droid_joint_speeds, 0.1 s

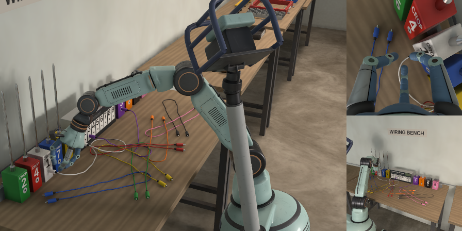R joints -25 20 80 6 43 75, 576 291 83, 32 32 -89, 57 -82 -8, 30, tips 0 -23 146, 19 11 146, -20 12 147. Torso joints 80. Base. Camera -301 1491 1005, 32 -84 -45, -93 -37 3

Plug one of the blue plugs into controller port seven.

[-0.23, 0.40, -0.45, 0.12, 0.14, -0.33, 0.79, 0.000, 0.000, 0.000, 0.000, 0.000, 0.000, 0.000, 0.000, 0.000, 0.000, 0.000, 0.000, 0.00]
